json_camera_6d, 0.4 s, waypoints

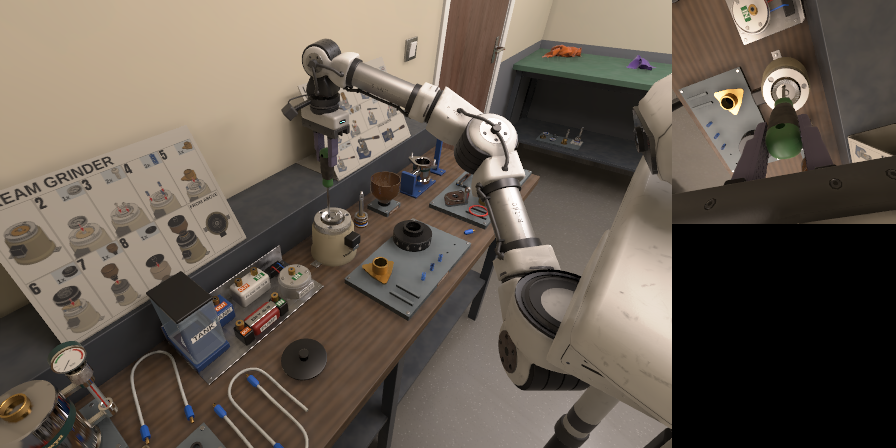R -22 -157 881, 3 79 61, -69 -42 58, 31. Base. Camera 697, -2 -79 -61
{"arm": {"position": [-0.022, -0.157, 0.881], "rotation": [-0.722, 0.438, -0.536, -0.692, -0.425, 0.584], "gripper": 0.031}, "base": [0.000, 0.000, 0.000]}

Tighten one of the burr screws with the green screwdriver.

{"arm": {"position": [-0.022, -0.155, 0.882], "rotation": [-0.991, -0.052, 0.124, 0.130, -0.601, 0.788], "gripper": 0.022}, "base": [0.000, 0.000, 0.000]}
